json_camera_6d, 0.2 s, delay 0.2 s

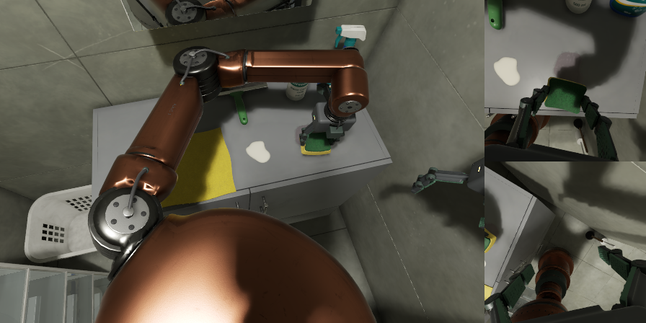R 462 100 599, 0 42 91, 85 48 -22, 138. L 236 -67 832, 1 32 95, 100 -2 0, 78. Camera 820, 0 -42 -91
{"right": {"position": [0.462, 0.100, 0.599], "rotation": [0.534, -0.765, 0.359, 0.845, 0.485, -0.225], "gripper": 0.138}, "left": {"position": [0.236, -0.067, 0.832], "rotation": [-0.022, -0.949, 0.315, 1.000, -0.024, -0.002], "gripper": 0.078}}

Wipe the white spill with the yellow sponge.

{"right": {"position": [0.462, 0.100, 0.599], "rotation": [0.534, -0.766, 0.358, 0.845, 0.484, -0.227], "gripper": 0.138}, "left": {"position": [0.130, -0.027, 0.814], "rotation": [-0.134, -0.938, 0.320, 0.991, -0.123, 0.053], "gripper": 0.077}}
